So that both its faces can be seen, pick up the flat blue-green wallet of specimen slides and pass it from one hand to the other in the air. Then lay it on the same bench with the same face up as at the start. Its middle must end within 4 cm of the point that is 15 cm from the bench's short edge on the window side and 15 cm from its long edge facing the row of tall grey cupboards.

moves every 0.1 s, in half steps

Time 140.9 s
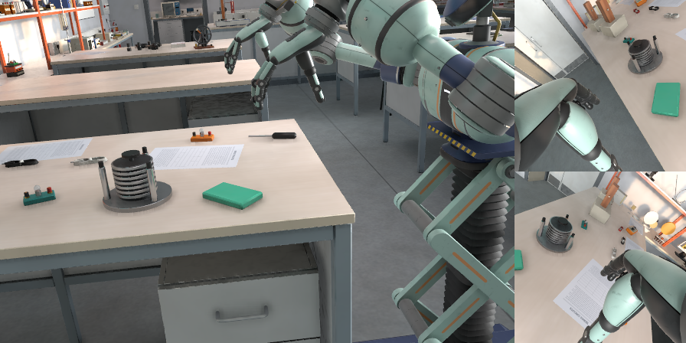C521 R494551581500600501400501491096t515488623i521606624m504606625r487607622e556546644 L513551474500600499600500510096t515512623i521394624m504394625r487393622e588541422

R504500501 L503500500
hold
Li501500500r500511501
L504498501i502500500m501500500r500542494
Li502500500m502500500r502563467
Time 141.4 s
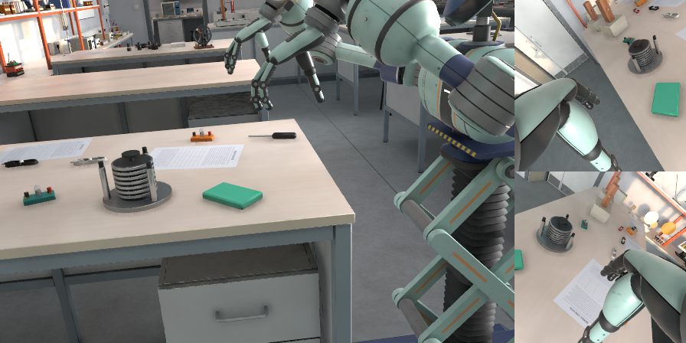C521 R494551581501600501400501491096t515488623i521606624m504606625r487607622e556546644 L513551474500600500600500510096t515512623i523395624m505394625r487425619e588541422

Lr503549448
Lr502521457
Lr501502478
Lr500500492
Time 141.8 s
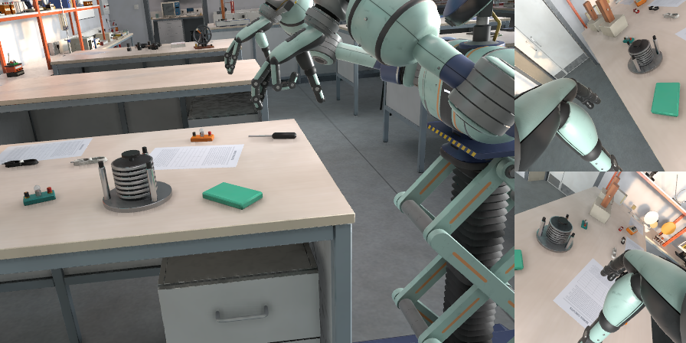C521 R494551581501600501400501491096t515488623i521606624m504606625r487607622e556546644 L513551474500600500600500510096t515512623i523394624m506394625r490460568e588541422

hold
L496506510501496501500
L484522523503492503500
R503498500 L470542540506486503500
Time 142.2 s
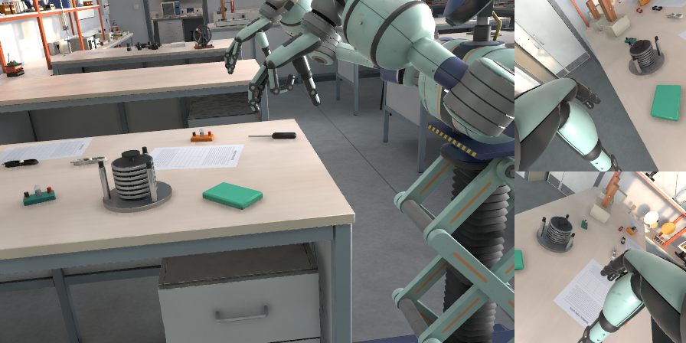C521 R494551581501600501400501491096t515488623i521606624m504606625r487607622e556546644 L511554477499600501599501514096t515512623i523394624m506394625r490460566e586541423

L457556553507480504500
L452566559510476507500
L452570559511472508500
L453572558513470507500
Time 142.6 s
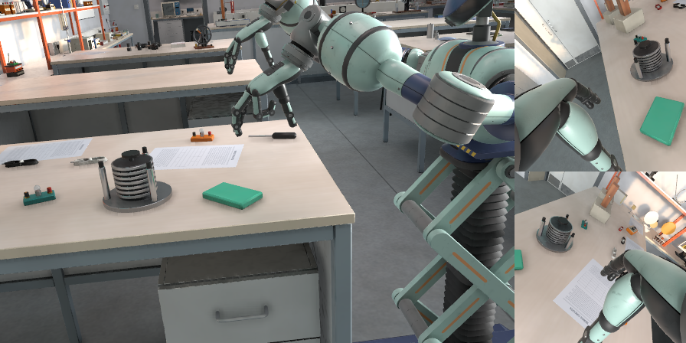C521 R494551581501600501400501491096t515488623i521606624m504606625r487607622e556546644 L500568489494600508595503532096t515512623i523394624m506394625r490460566e577546429

L456572555513470507500e447530555
L459576552513470507500
L464576549513468510500
L470576540513466510500
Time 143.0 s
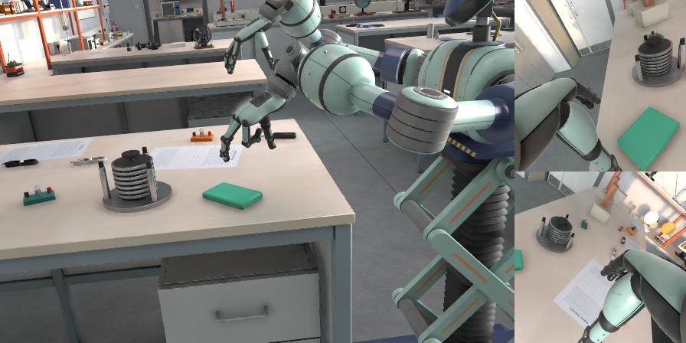C521 R494551582501600501400501491096t515488623i521606624m504606625r487607622e556546644 L490584500486598515585504553096t515512623i523394624m506394625r490460566e568553439

L477572533514466508500
L482568524514466508500
L488566519514466508500e478544534
L495556511511470508500e482534530
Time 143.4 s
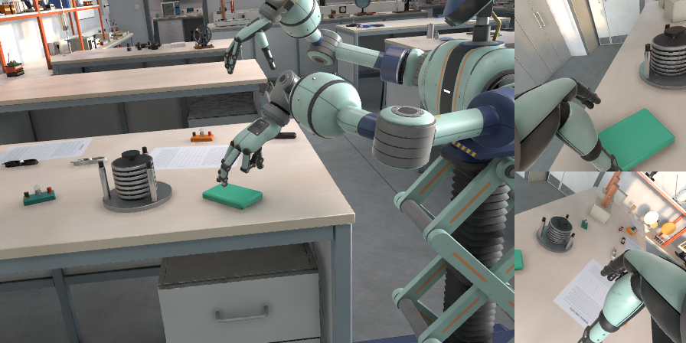C521 R494551581501600501400501491096t515488623i521606624m504606625r487607622e556546644 L486599505477595521569501573096t515512623i523394624m506394625r490460566e563561445

L500538506509478505500
L503520503506488503500
hold
hold
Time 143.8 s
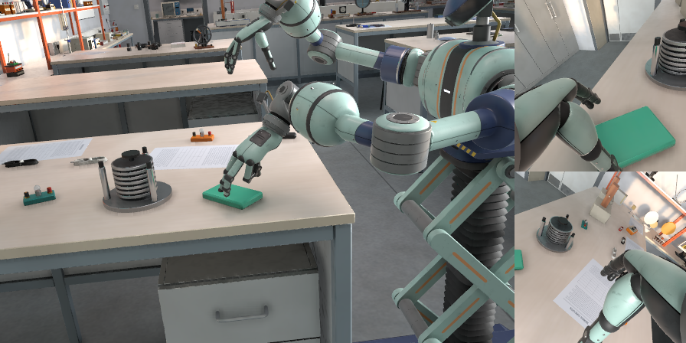C521 R494551581501600501400501491096t515488623i521606624m504606625r487607622e556546644 L486603506473594522563500578096t515512623i523394624m506394625r490460566e562565447

L503498500
hold
hold
L506498500
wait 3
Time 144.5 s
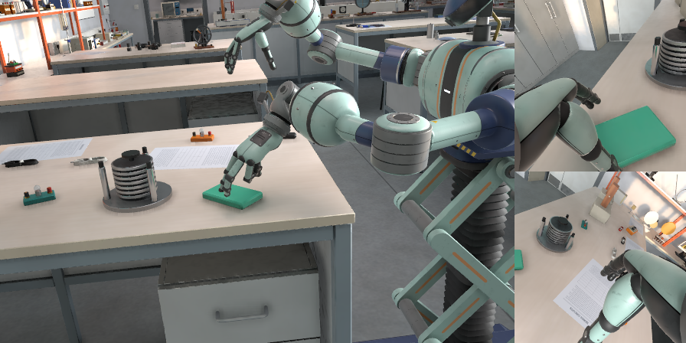C521 R494551581501600501400501491096t515488623i521606624m504606625r487607622e556546644 L486603506473594522563500578096t515512623i523394624m506394625r490460566e562565447

L506510500500498500500
L508524500
L510536501499498499500
L507540501
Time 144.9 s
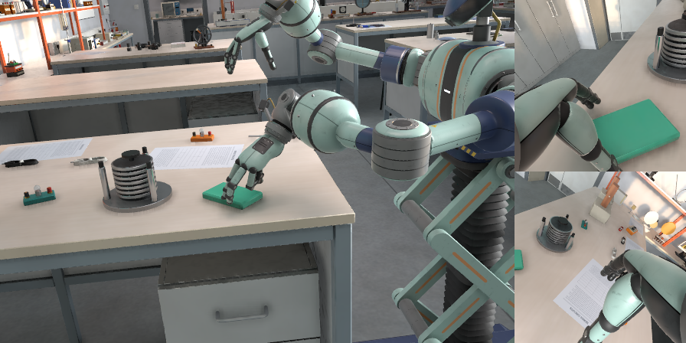C521 R494551581501600501400501491096t515488623i521606624m504606625r487607622e556546644 L487609506474594521562500579096t515512623i523394624m506394625r490460566e562567447

L504532501
L503520500
hold
L503500500
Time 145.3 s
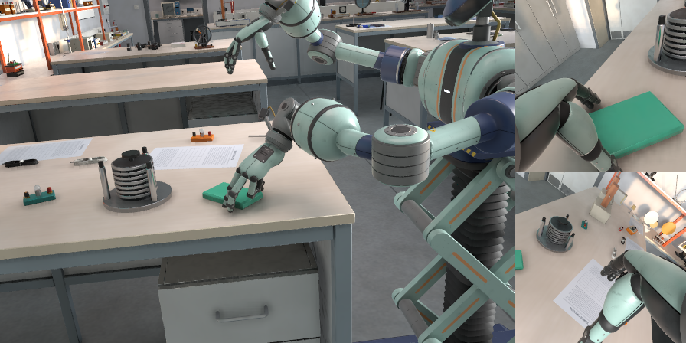C521 R494551581501600501400501491096t515488623i521606624m504606625r487607622e556546644 L487613506474594521562500579096t515512623i523394624m506394625r490460566e562570447

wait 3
L504498501
hold
L504496501
hold
hold
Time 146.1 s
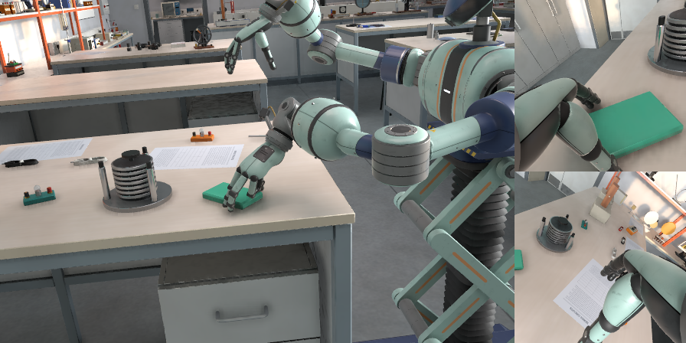C521 R494551581501600501400501491096t515488623i521606624m504606625r487607622e556546644 L487613506474594521562500579096t515512623i523394624m506394625r490460566e562570447

hold
Lt500497501i500506501m500503500
Lt500493501i500510501m500507500
Lt500491501i501512501m500510500
Lt500490500i501510500m500511500
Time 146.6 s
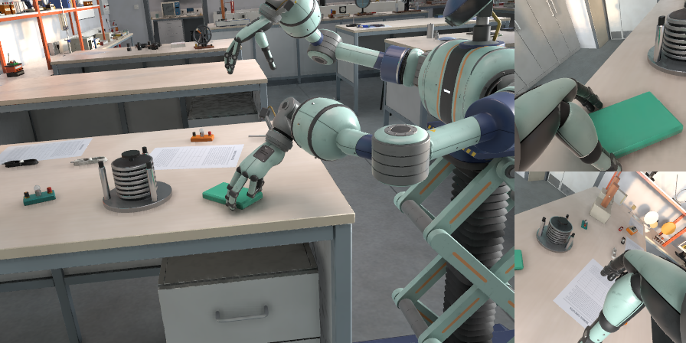C521 R494551581501600501400501491096t515488623i521606624m504606625r487607622e556546644 L487613506474594521562500579084t515504624i524407626m506403625r490460566e562570447

Lt500490500i500504500m500510500
Lt500495500i500504500m500505500
Lt500501500i500499500m501500500
Lt501482501i499508501m500508500r500500499
Lt501464497i499516500m500515498r500500497
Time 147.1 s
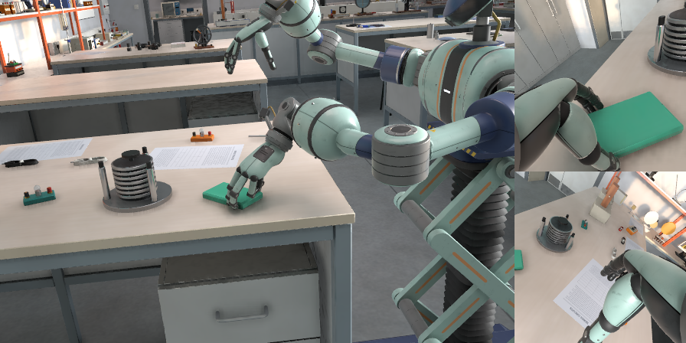C521 R494551581501600501400501491096t515488623i521606624m504606625r487607622e556546644 L487613506474594521562500579075t515499624i524409626m506408625r490460565e562570447

Lt503452492i498524499m499522496
Lr500500497
Lm500523496r500500497
Li499524498
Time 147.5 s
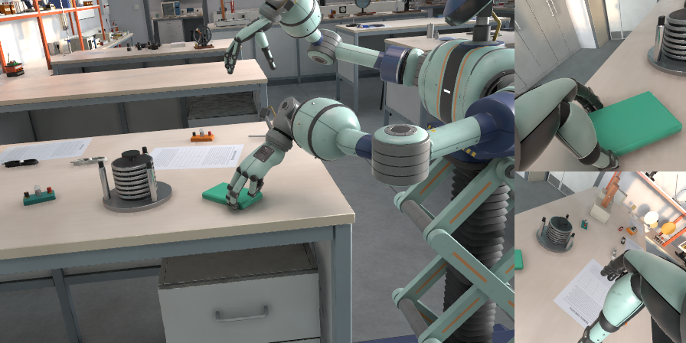C521 R494551581501600501400501491096t515488623i521606624m504606625r487607622e556546644 L487613506474594521562500579074t515497625i523409626m506409625r490460561e562570447

Lr500500497
hold
Lr500499497
Ri501500500r500492501
Ri502500500m501500500r500462496
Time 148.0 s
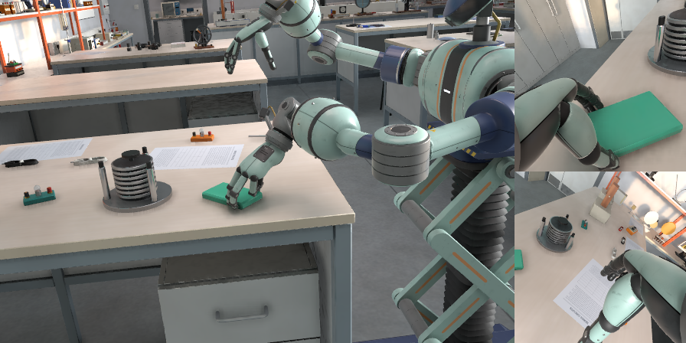C521 R494551581501600501400501491096t515488623i521606624m504606625r487605622e556546644 L487613506474594521562500579073t515497625i524409625m507409625r490459558e562570447

Rm502500500r502438471 Lr500499499
Rm502500500r503448450
Ri501500500r503475455
Rr501496474 Lr500499499
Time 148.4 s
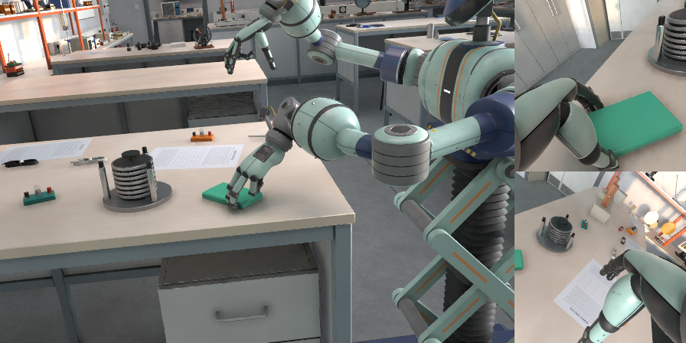C521 R494551581501600501400501491096t515488623i523605624m506606625r490540576e556546644 L487613506474594521562500579073t515497625i524409625m507409625r490458557e562570447

Rr500500491
Rr500501496
R506504494499498501500 L503490503
R508512483497492506500r500500499 L504476504
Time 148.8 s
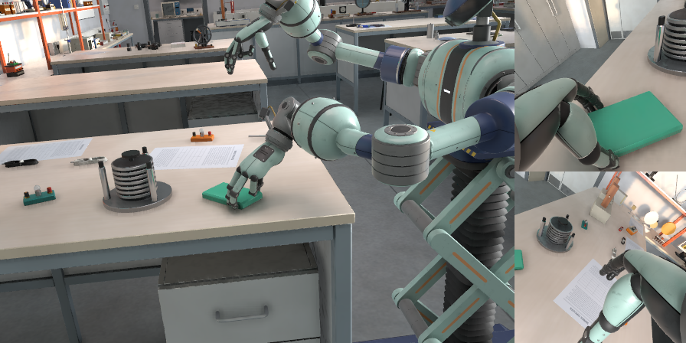C521 R494551581500600500400500490096t515488623i524605624m506606625r490540566e556546644 L487612506474594521562500579073t515497625i524409625m507409625r490457556e562570447

R511524471495484511500 L509458508500504506500
R515534459492478514500 L516446512500512514500e503484494
R516542452490474516500 L524444521500518523500e507482487
R516544449490472516500 L530446532501522528500
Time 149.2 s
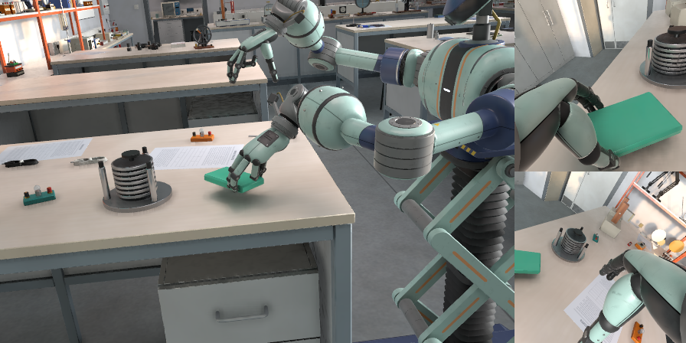C521 R495558573491599495403490476096t515488623i524605624m506606625r490540566e556553647 L489602509466591523567506574073t515497625i524409625m507409625r490457556e564565444

R516548452490472516500 L539458546501524528500
R515544453490474516500 L545458557501524528500
R513546454490474516500 L552466570499524527500
R513546457490474516500 L560470579499524527500e485502524
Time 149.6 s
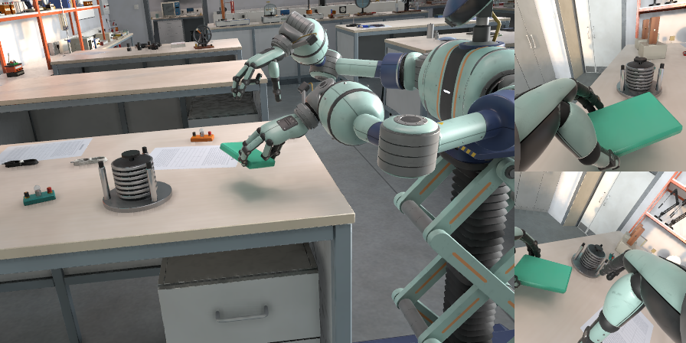C521 R498568562482597486412477459096t515488623i524605624m506606625r490540566e557562649 L497593521453583530576521561073t515497625i524409625m507409625r490457556e564565443

R512540464492478514500 L557478577499520524500e482502530
R509532473493482510500 L548484563499516518500e484504529
R507520481496488507500 L533492543500510511500
hold
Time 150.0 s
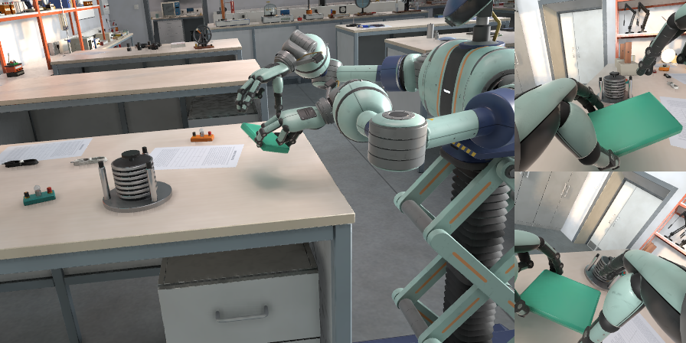C521 R499575556476595478420468449096t515488623i524605624m506606625r490540566e558569651 L506590534446576535579533552073t515497625i524409625m507409625r490457556e561564449

R506500497
L503498500
hold
hold
hold
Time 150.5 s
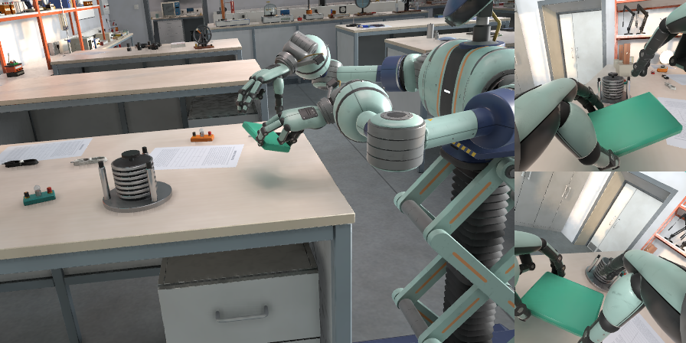C521 R499576555476595478421468448096t515488623i524605624m506606625r490540566e558569651 L507590535446576536579533552073t515497625i524409625m507409625r490457556e561564449

R506496500
hold
hold
hold
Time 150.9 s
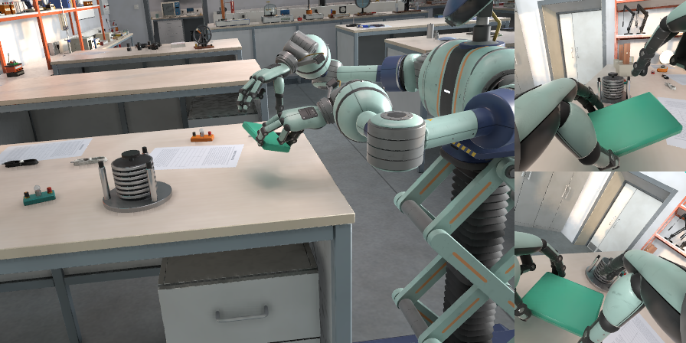C521 R500575555476595478421468448096t515488623i524605624m506606625r490540566e558569651 L507590535446576536579532552073t515497625i524409625m507409625r490457556e561564449

R500510497497500500500 Lt504455492m498523497
R496524493494500500500
R494536492
R491538492
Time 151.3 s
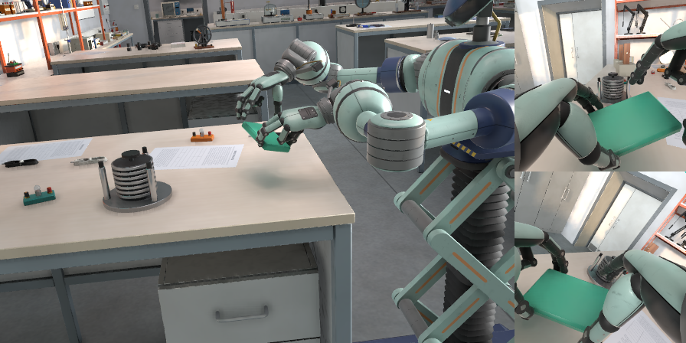C521 R498581554476594476421467449096t515488623i524605624m506606625r490540566e559572651 L507590535446576536579532552073t516498625i524409625m505409625r490457556e561564449

R494528492
R500518494
R503508497
hold
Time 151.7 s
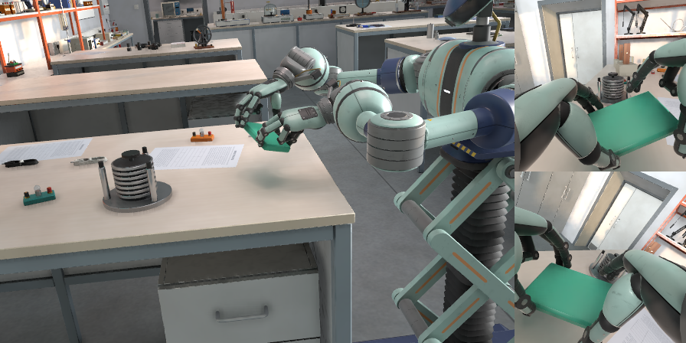C521 R497585553476594476421467449096t515488623i524605624m506606625r490540566e558575651 L507590535446576536579532552073t516498625i523409625m505409625r490457556e561564449

R503498500
hold
Rt500502501i500495501m500498500
R501496499t500505501i500492501m500495500
R500496497501498499500t500508501i500490501m500492500
Rt500509501i500490500m500490500 Lt502455492
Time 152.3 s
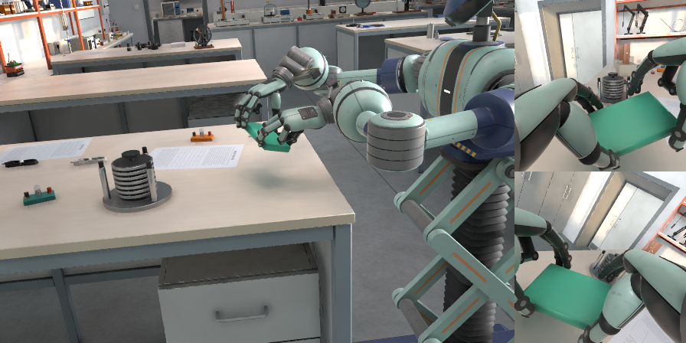C521 R497585553477594476421467448087t515495624i524595626m506600625r490540566e558575650 L507590535446576536579533552073t516498625i523409625m505409625r490457556e561564449

Rt500510500i500490500m500489500
Rt500510500i500496500m500489500
Rt500506501i500498500m500498500
Rt500523501i499489500m500493499r500500498
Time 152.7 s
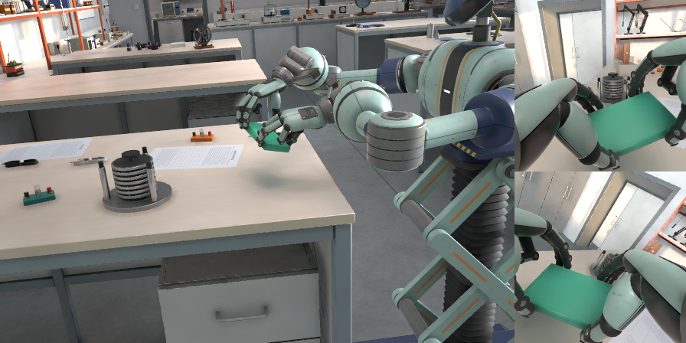C521 R497585553477594476421467448076t515500624i524591625m506592625r490540566e558574650 L507590535446576536579532552073t516497625i523409625m505409625r490457556e561564449

Rt502539497i499480499m500484498r500500497
Rt502544494i498477499m500481497r500500497 Lt500465496i500518500m500517498
Rt503545493i498475498m500479497r500500497 Lt500488500i500506500m500506499
Rr500500497 Lt500501500i500499500m500499500
Rr500500497
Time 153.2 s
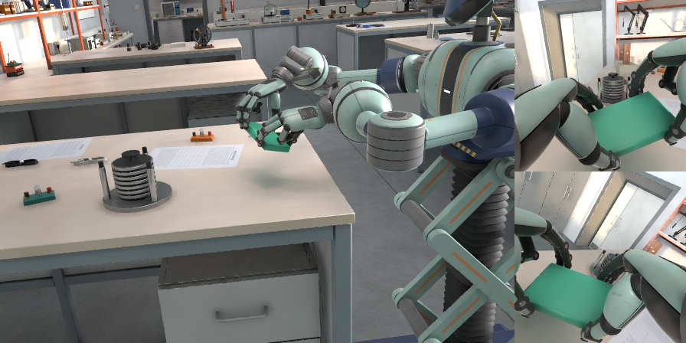C521 R497585553477594476421468448073t515502625i524590625m506591625r490540561e558574650 L507590535445576536579533552076t516499624i524408625m505408625r490457556e561564450

Rr500500497 Lt500501500i500499500
Lm500499500
Rr500501498 Lt500502500i500498500m500497500
Lt500506500i500493500m500493500r500501503
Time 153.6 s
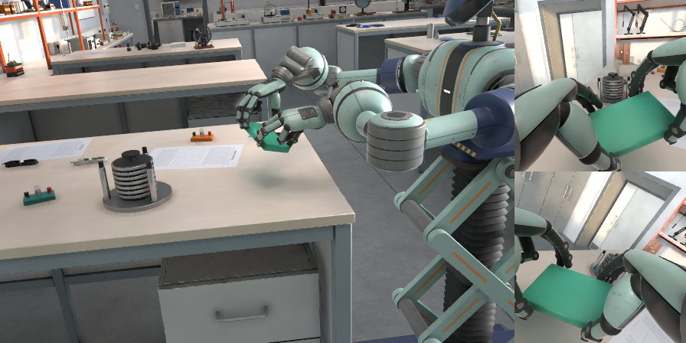C521 R497585553477594476421468448073t515502625i524590625m507591625r490541558e558574650 L507590535446576536579532552082t516502624i524405625m505405625r490457556e561564449

Lt500508500i500490500m501491500r500501505
Rr500501499 Lt500509499i500491499m501490500r500501505
Lr500501506
Lr500501505
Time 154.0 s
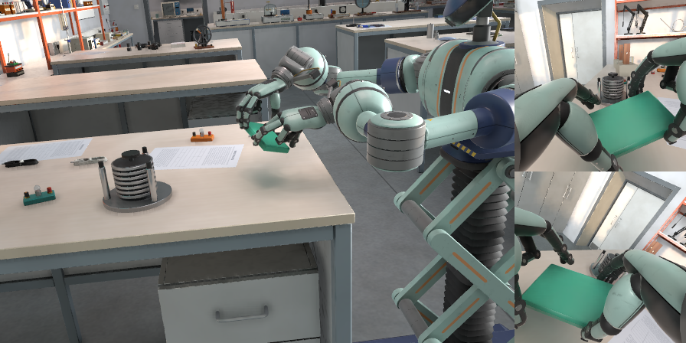C521 R497585553477594476421468448073t515502625i524590625m507591625r490542557e558574650 L507590535446576536579532552096t516511623i524396625m506394625r490459563e561564449

Rm499479497r500501499
Lt499501500
Lr500500501
hold
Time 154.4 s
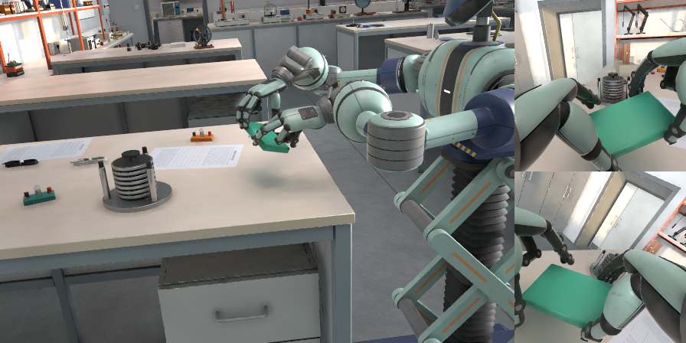C521 R497585553477594476421468448073t515502625i523590625m506591625r490543556e558574650 L507590535446576536579532552096t515513623i523397625m506394625r490460566e561564449

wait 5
L506498500
L507494498
R503498494501500499500 L518478490
R504502484500500497500 L531462480499502499500
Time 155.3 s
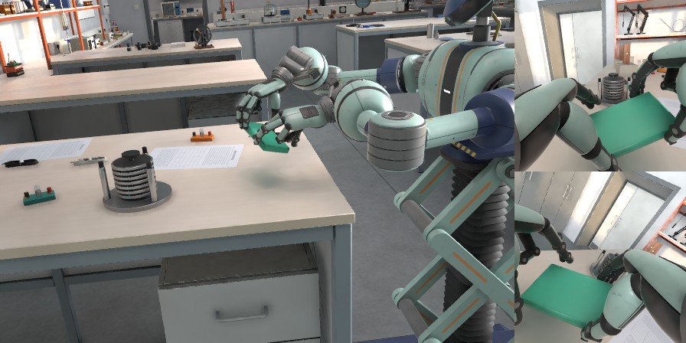C521 R496585552477595476421468448073t515502625i523590625m506591625r490543556e558574650 L508588534446576536579533551096t515512623i523397625m506394625r490460566e561564448

R505508463498498490500 L538454469490506490500
R507516446498496484500 L539454465483512481500e523454464
R506520442497496483500 L537458464478516476500
R506522448497498483500 L535464461477518475500
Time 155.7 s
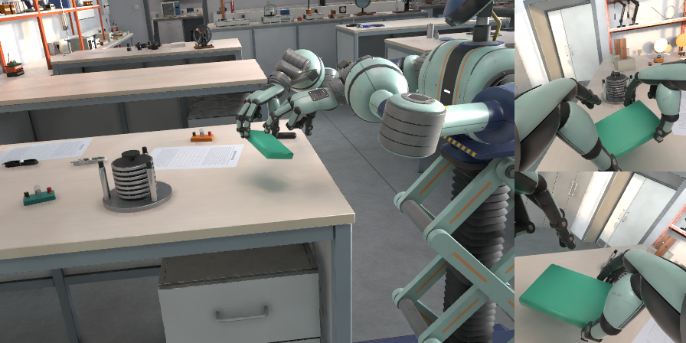C521 R497588543487596475419475447073t515502625i523590625m506591625r490543556e553575642 L516579527457585531586528542096t515512623i523397625m506394625r490460566e566554441

R505524455497498483500 L534470458475518474500
R503524459498496484500 L534474455475518474500
R503526462498496484500 L533480454474518475500
R503528465497496483500 L530486454475516476500
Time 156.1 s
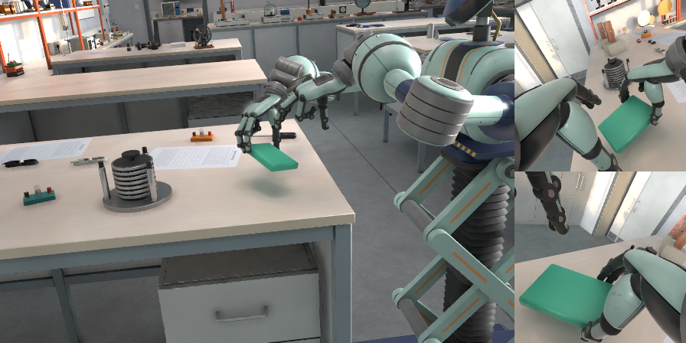C521 R498594534499596474418484445073t515502625i523590625m506591625r490543556e549577634 L523575517477596519595518525096t515512623i523397625m506394625r490460566e573547434

R502542466495496476500 L523492464483512481500
R499556469495496473500 L515496478490506487500
R500556477497496477500 L508498491
R500544489498498484500 L504498498
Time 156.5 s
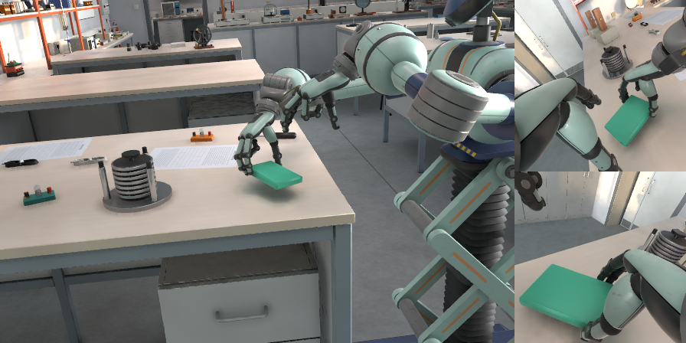C521 R498604527517594472418498443073t515502625i523590625m506591625r490543556e548581627 L527574511487599511598510519096t515512623i523397625m506394625r490460566e575546431

R500522497497500492500
hold
L504498501500502500500
hold
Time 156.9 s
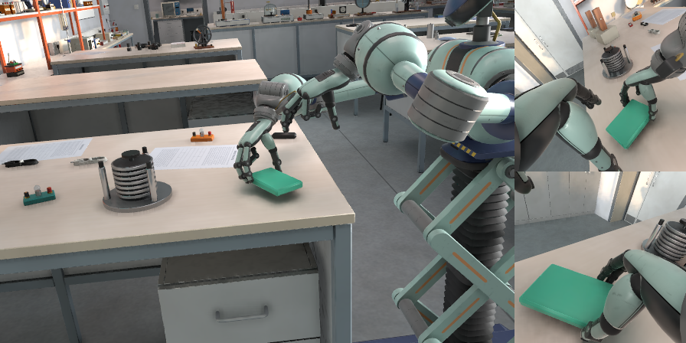C521 R498608527521593470418500443073t515502625i523590625m506591625r490543556e548583626 L527574511488599511598510518096t515512623i523397625m506394625r490460566e576546431

L503498500500500500500
R503500500
R504506501
R504516501
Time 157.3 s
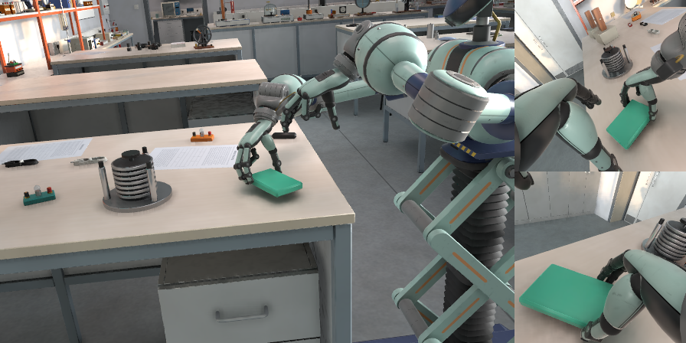C521 R498609527520593470418500443073t515502625i523590625m506591625r490543556e548583626 L527574511488599511598510518096t515512623i523397625m506394625r490460566e576546431

R504522501
R503526500
R503518500
R503510500
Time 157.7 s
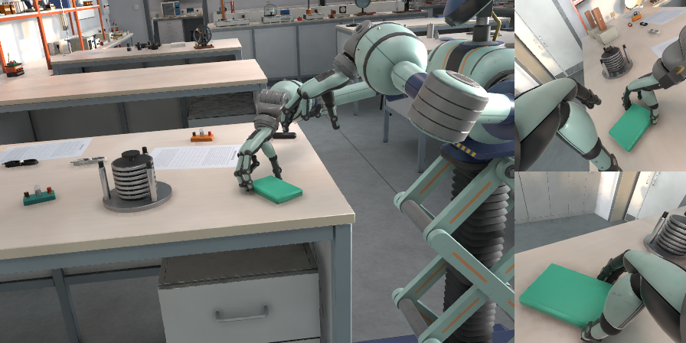C521 R498613527520593470418500443073t515502625i523590625m506591625r490543556e549586627 L527574511488599511598510518096t515512623i523397625m506394625r490460566e576546431

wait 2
L501500501
hold
Rt502533496i499481499m500484498
Rt500511501i500493501m500494500
Rt500500501i500501500m500501500
Rt500500501
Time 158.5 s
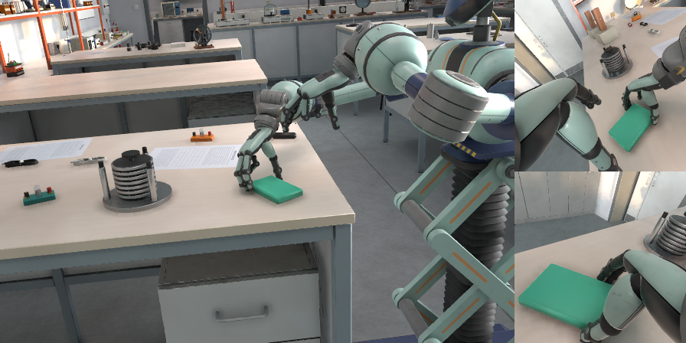C521 R498613527520593470418499443077t516499625i524591625m506591625r490543556e549586627 L527574511488599511598510518096t515512623i523397625m506394625r490460566e575546431

Rt500501500i500501500
Rt500501500i500501500m500501500
Rt500499500i500503500m500504500
Rt500494500i500508500m500510501r500499503
Rt500489498i500510500m500515500r500498506
Rm499518500r500497506
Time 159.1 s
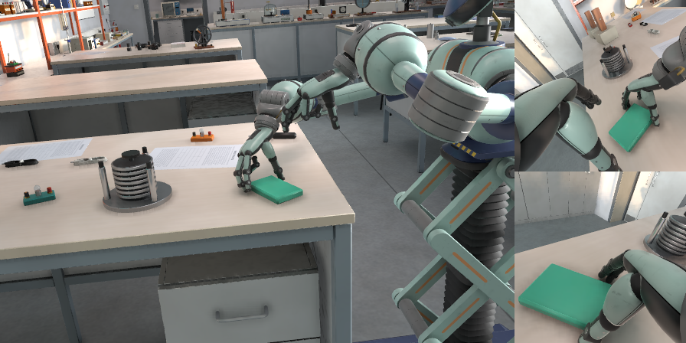C521 R498613527520593470418499443093t515492624i524601625m507600625r490542559e549586627 L527574511488599511598510518096t515512623i523397625m506394625r490460566e575546431

Rt500496499i500505499m499514499r500499505
Rm499509499r500500504
Rm499503499r500500503
Rm499500500
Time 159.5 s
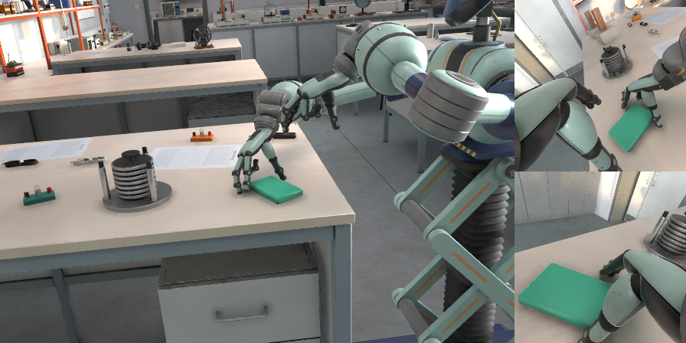C521 R498614527520593470418499443096t516488623i524606624m506614624r490540565e549586627 L527574511488599511598510518096t515512623i523397625m506394625r490460566e575546431

Rm499497500r500500501
Rm499496501
Rm500494501
Rm500493501
R504496501m500493501
R504484501m499493502
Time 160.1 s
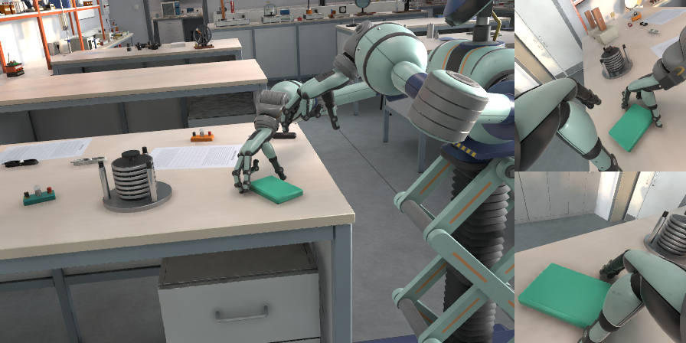C521 R498613527520593470418500443096t515488623i524606624m506608625r490540566e549586627 L527574511488599511598510518096t515512623i523397625m506394625r490460566e575546431

R504466501
R509438505m500499500
R514416511m501501500
R520410519
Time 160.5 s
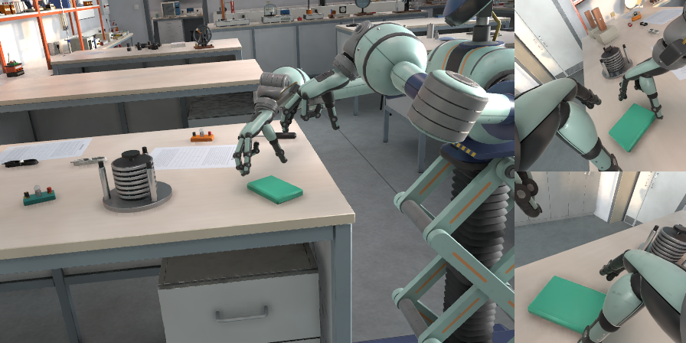C521 R500600528520593470418500443096t515488623i524606624m506605626r490540566e548580628 L527574511488599511598510518096t515512623i523397625m506394625r490460566e575546431

R526414528m500501500
R536422537
R541430544
R538446542
